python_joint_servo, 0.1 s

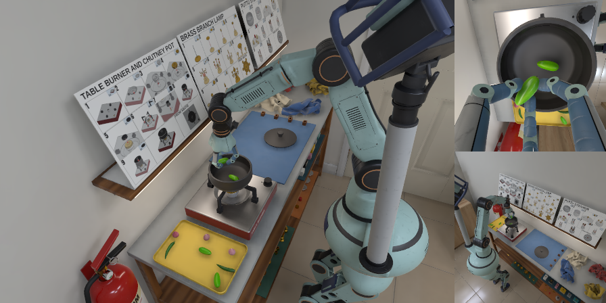R joints -15 15 102 -11 53 -125, 473 97 1070, 10 -9 -99, -83 55 -14, 21, tips 0 -20 146, 17 10 145, -14 8 144. Torso joints 292. Base. Camera 23 810 1791, 40 -67 -62, -88 -47 -7
arm.servo_j([-0.266, 0.258, 1.772, -0.187, 0.930, -2.186])
arm.gripper.move(0.021)
arm.move_thumb(0.000, -0.020, 0.146)
arm.move_index(0.017, 0.010, 0.145)
arm.move_middle(-0.014, 0.008, 0.144)
torso.move(0.292)
base.move(0.000, 0.000, 0.000)

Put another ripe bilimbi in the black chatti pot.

arm.servo_j([-0.215, 0.265, 1.847, -0.214, 0.835, -2.205])
arm.gripper.move(0.006)
arm.move_thumb(0.000, -0.007, 0.141)
arm.move_index(0.010, -0.001, 0.141)
arm.move_middle(-0.014, 0.001, 0.143)
